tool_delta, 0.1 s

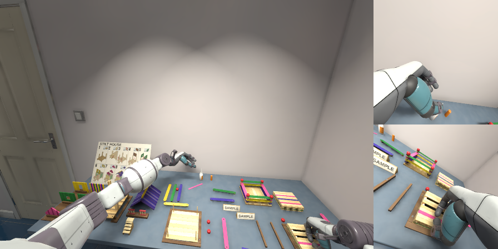R 553 683 434, 0 100 0, 24 0 97, 0, tips 24 45 134, 27 70 135, 9 54 86. L 49 569 892, 86 51 1, -1 2 -100, 41, tips 21 -27 153, 30 -89 155, 6 -89 155. Base. Camera 712, 0 30 96, 100 0 0

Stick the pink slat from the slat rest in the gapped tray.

R500500500500500500502t500496500i499504501m500500501 L500500500t500500500i500501500m500500500 B500500500
